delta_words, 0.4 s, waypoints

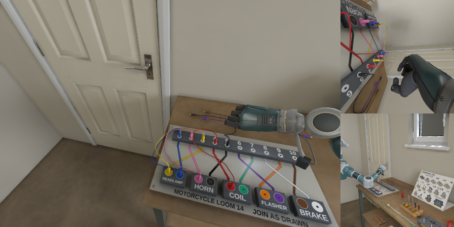R 221 382 353, -21 68 70, -97 -21 -10, 11, tips 18 29 106, 17 66 108, 6 43 74, -10 40 66, -22 39 59. Base. Camera 1391, 0 69 72, 100 0 0

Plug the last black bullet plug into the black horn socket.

R left 17 up 13 away 37 tipnear 17 cw 19 tipleft 9 open 1t500500500i500500500m500500500r500500500l500500500 B500500500
